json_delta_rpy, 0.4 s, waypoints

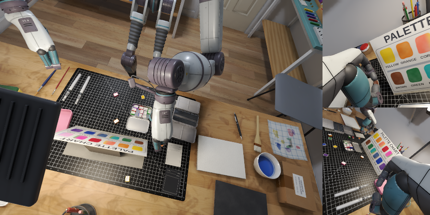R 606 -217 158, 1 0 -100, 70 71 1, 8, tips 24 38 133, 26 78 136, 9 54 93. L 759 212 91, 2 0 -100, -92 -39 -2, 3, tips 24 -40 133, 27 -72 136, 9 -55 79. Base. Camera 947 177 654, -49 5 -87, -21 96 17

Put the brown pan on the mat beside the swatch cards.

{"right": {"position": {"x": -0.3, "y": 0.3, "z": 0.5}, "thumb": {"thumb_x": 0.1, "thumb_y": 0.1, "thumb_z": 0.0}, "index": {"index_x": -0.1, "index_y": 0.0, "index_z": -0.1}, "middle": {"middle_x": 0.0, "middle_y": 0.2, "middle_z": -0.5}}, "left": {"position": {"x": 66.8, "y": 45.1, "z": -50.5}, "rotation": {"roll": 0.3, "pitch": -0.7, "yaw": 9.9}, "grip": 0.00, "thumb": {"thumb_x": 0.7, "thumb_y": -5.2, "thumb_z": -2.6}, "index": {"index_x": 0.9, "index_y": 5.7, "index_z": -2.7}, "middle": {"middle_x": 0.0, "middle_y": 0.0, "middle_z": -0.1}}, "base": {"forward": -0.1, "left": 0.2, "turn_left": 0.0}}
